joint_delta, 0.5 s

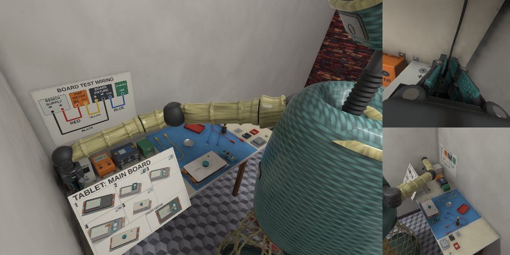R joints 76 7 91 51 70 79 -98, 967 32 43, 13 -9 -99, 59 81 0, 11. Torso joints 758. Base. Camera 327 486 853, 18 -79 -59, -97 -25 4

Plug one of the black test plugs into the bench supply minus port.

R501497498486497495492489 B500500500
